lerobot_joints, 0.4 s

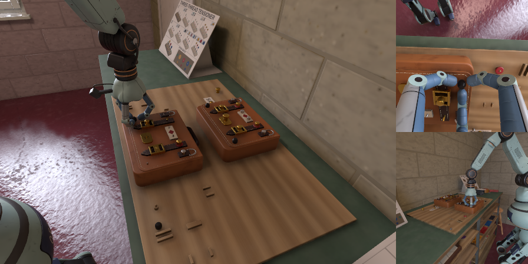R joints -18 21 118 -4 34 -22, 388 131 68, 0 0 -100, 73 68 0, 21, tips 0 -19 131, 16 9 131, -16 10 131. Torso joints 279. Base. Camera 146 -437 503, 52 58 -63, 76 -65 3
{"j1.pos": -17.9, "j2.pos": 20.8, "j3.pos": 118.3, "j4.pos": -4.1, "j5.pos": 33.7, "j6.pos": -21.6, "grip.pos": 15, "thumb_x.pos": 0.0, "thumb_y.pos": -18.6, "thumb_z.pos": 131.5, "index_x.pos": 16.2, "index_y.pos": 8.9, "index_z.pos": 131.4, "middle_x.pos": -16.1, "middle_y.pos": 9.5, "middle_z.pos": 131.4, "t1.pos": 278.6, "forward.pos": 0.0, "left.pos": 0.0, "turn_left.pos": 0.0}

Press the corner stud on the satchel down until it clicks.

{"j1.pos": -18.0, "j2.pos": 19.3, "j3.pos": 117.9, "j4.pos": -3.9, "j5.pos": 35.6, "j6.pos": -21.8, "grip.pos": 16, "thumb_x.pos": 0.0, "thumb_y.pos": -19.6, "thumb_z.pos": 132.4, "index_x.pos": 16.8, "index_y.pos": 9.4, "index_z.pos": 131.9, "middle_x.pos": -17.1, "middle_y.pos": 9.5, "middle_z.pos": 132.4, "t1.pos": 278.6, "forward.pos": 0.1, "left.pos": 0.1, "turn_left.pos": 0.0}
